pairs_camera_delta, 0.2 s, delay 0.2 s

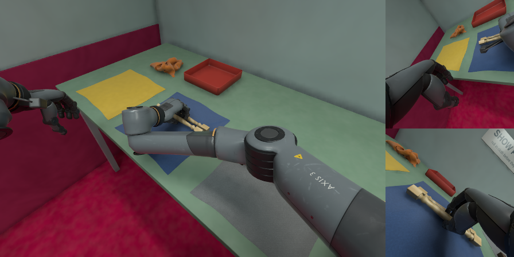R -57 -44 697, 30 38 87, 53 -83 18, 16, tips 17 28 124, 25 60 124, 6 61 124, -14 58 121. L -358 -18 512, 0 67 74, 2 74 -67, 44, tips 17 -17 123, 26 -77 124, 6 -77 125, -15 -77 121. Base. Head 3 46. Camera 495, 0 -70 -72

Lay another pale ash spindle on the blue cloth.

R: position x=+6 y=-4 z=+5 grip=-15 thumb thumb_x=+1 thumb_y=+11 thumb_z=-3 index index_x=-1 index_y=-7 index_z=-2 middle middle_x=+0 middle_y=-1 middle_z=+0 ring ring_x=+0 ring_y=-2 ring_z=-1 | L: position x=+0 y=+0 z=+0 thumb thumb_x=+0 thumb_y=+0 thumb_z=+0 index index_x=+0 index_y=+0 index_z=+0 ring ring_x=+0 ring_y=+0 ring_z=+0 | base forward=+0 left=+0 turn_left=+0.0
